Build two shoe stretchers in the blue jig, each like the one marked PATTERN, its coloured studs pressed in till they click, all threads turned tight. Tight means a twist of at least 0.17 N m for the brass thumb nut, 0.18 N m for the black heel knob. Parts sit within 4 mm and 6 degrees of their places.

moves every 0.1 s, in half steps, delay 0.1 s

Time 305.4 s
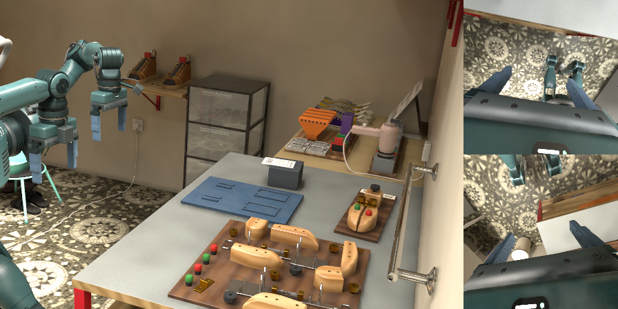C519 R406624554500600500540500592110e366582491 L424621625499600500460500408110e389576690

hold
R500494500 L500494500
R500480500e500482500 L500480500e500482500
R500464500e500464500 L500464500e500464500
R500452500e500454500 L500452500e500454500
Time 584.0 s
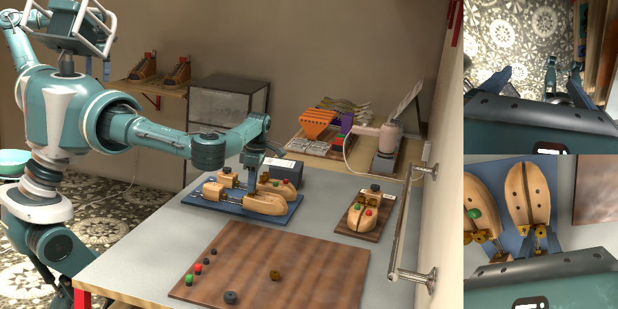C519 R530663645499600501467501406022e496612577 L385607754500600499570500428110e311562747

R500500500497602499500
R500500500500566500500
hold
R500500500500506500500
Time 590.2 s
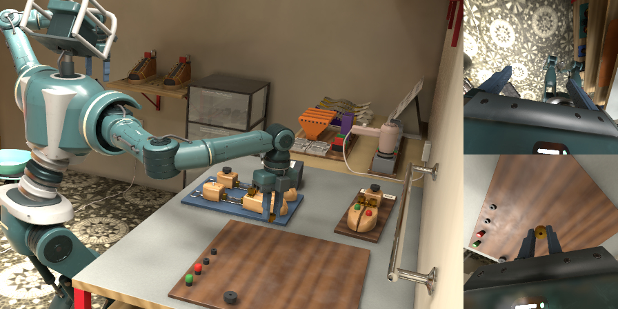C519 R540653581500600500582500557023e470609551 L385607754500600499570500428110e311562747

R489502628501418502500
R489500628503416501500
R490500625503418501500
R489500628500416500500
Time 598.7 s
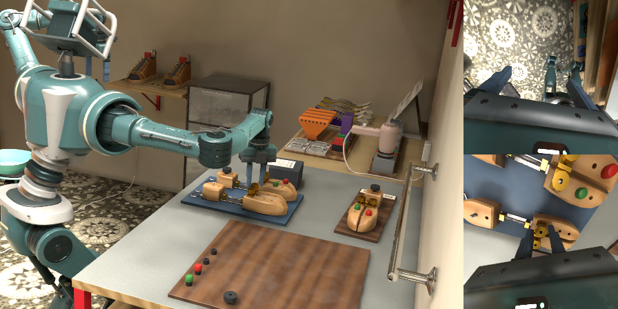C519 R533662653500600501595499530030e500612585 L385607754500600499570500428110e311562747

R500500500500392500500
R502498499500394500500
R501500497498394501500
R500500500498394501500
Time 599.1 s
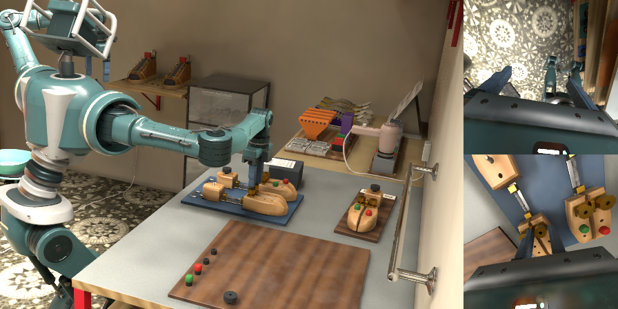C519 R533661653500600501546499589030e500612585 L385607754500600499570500428110e311562747

R501500502500394500500
R500500500500394500500
R500502500500392500500
R500504500500398500500
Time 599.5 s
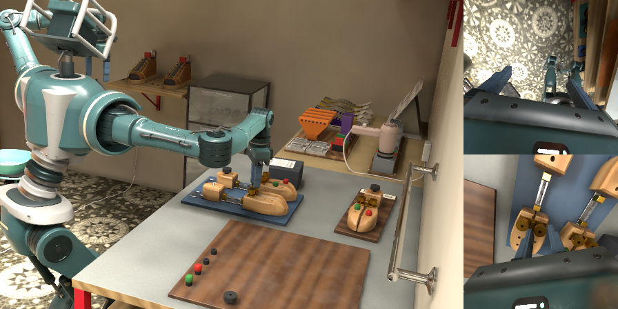C519 R533661653500600501470499595030e500612585 L385607754500600499570500428110e311562747

R500504500500420500500
R500504500499448498500
R500502500500476500500
R500502500500492500500
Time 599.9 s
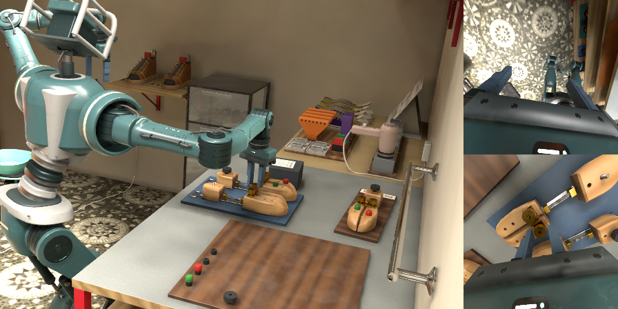C519 R533662653500600501422500563030e500613585 L385607754500600499570500428110e311562747

hold
hold
R500500500500502500489
hold
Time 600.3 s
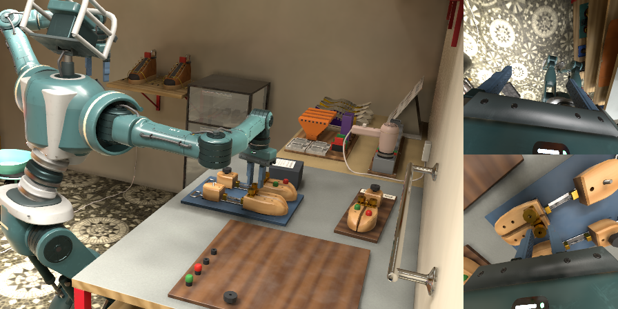C519 R533663653500600501420500560030e500613585 L385607754500600499570500428110e311562747

hold
hold
R498500501500508500500
R498500501500546500500e501496502
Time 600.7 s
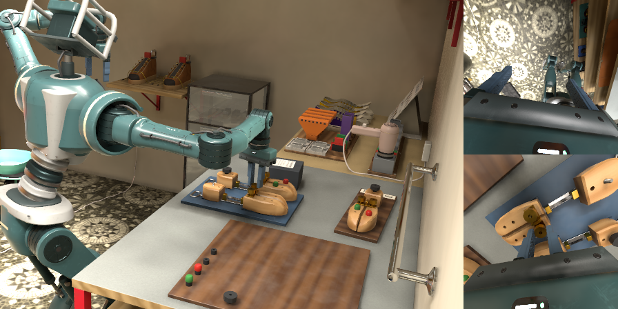C519 R533663653500600501420500560024e500613585 L385607754500600499570500428110e311562747

R498500501500586500500
R498500501500608500500
R498500501502612499500
R498500501502614499500
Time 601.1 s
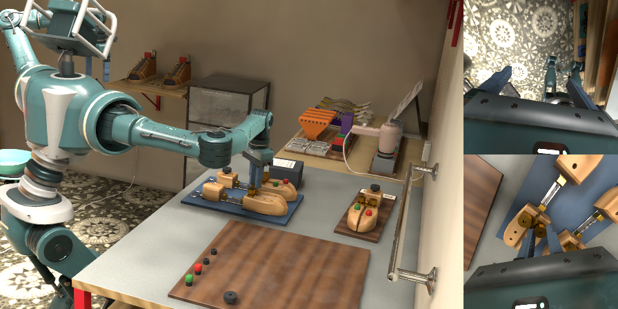C519 R533663653500600501461500592024e500612585 L385607754500600499570500428110e311562747

R498500501503612501500e502492499
R498500501501614502500
R498500501501612502500
R499500503502610499500
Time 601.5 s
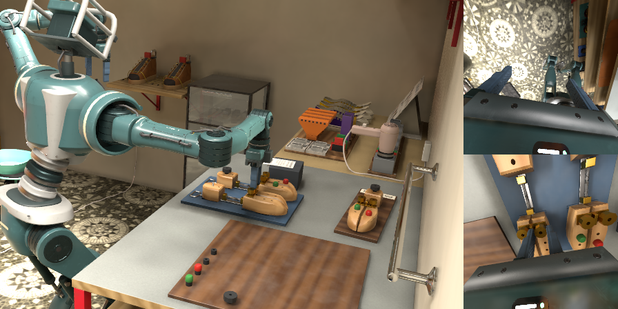C519 R533663653500600501542499591024e500612585 L385607754500600499570500428110e311562747

R499500503502612499500
R499500503502612499500
R501500502500612500500
R500500500502612499500
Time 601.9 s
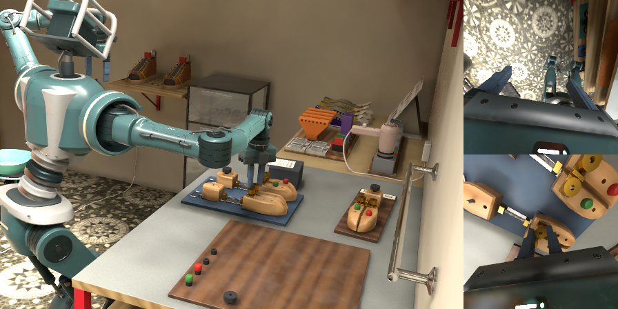C519 R533663653500600501595499531023e500612585 L385607754500600499570500428110e311562747

R500500500502614499500
R500500500502614499500
R500500500500612500500e502492499
R500500500500612500500
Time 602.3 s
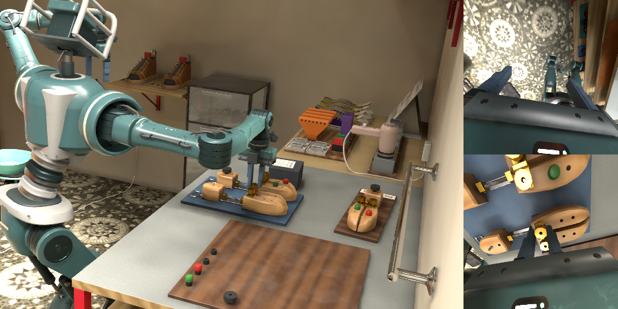C519 R533663653501600501587500451023e500613585 L385607754500600499570500428110e311562747

R500500500500612500500
R500500500502612499500
R500500500502612499500
R500500500502612499500
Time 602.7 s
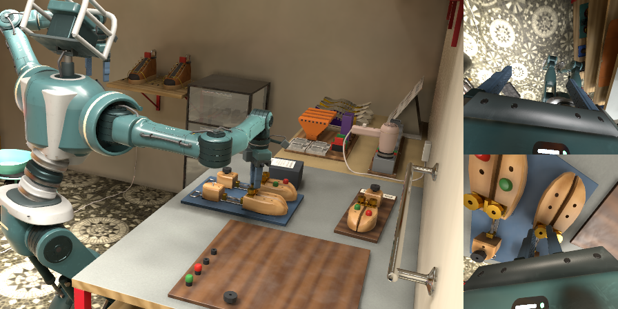C519 R533663653501600501523501403023e500612585 L385607754500600499570500428110e311562747

R498500501501612502500
R498500501501612502500
R499500503502612499500
R499500503502612499500e501496502
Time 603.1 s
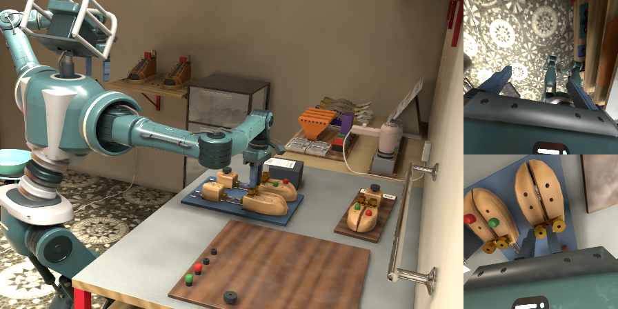C519 R533663653500600501445501417023e500613585 L385607754500600499570500428110e311562747

R499500503503610501500
R501500502503582501500
R501500502500554500500
R501500502500540500500
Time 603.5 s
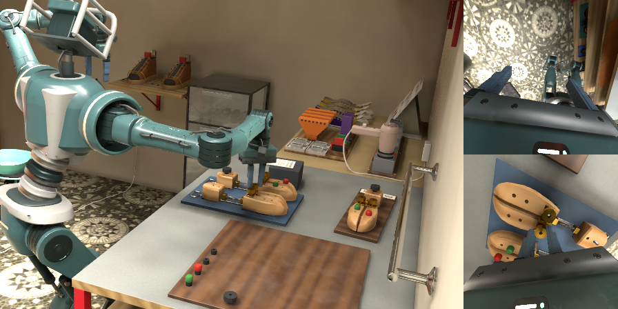C519 R533663653500600501403500476023e500612585 L385607754500600499570500428110e311562747

R501500502502538499500
R500500500502536499500
R500500500500534500500
R501500502500522500500
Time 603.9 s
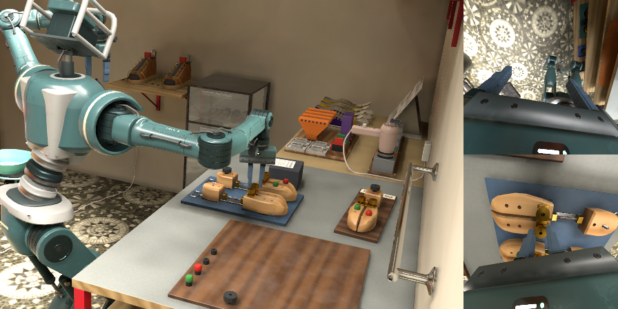C519 R533663653500600501400500505023e500613585 L385607754500600499570500428110e311562747

hold
hold
R500500500500500500510
R500500500500500500507
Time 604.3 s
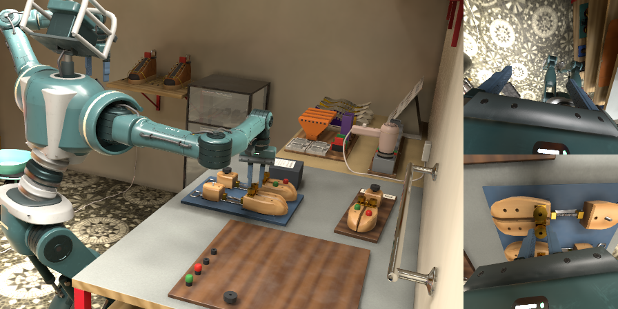C519 R533663653500600501401500515023e500613585 L385607754500600499570500428110e311562747

hold
hold
R500500500500496500500
R500498500500484500500
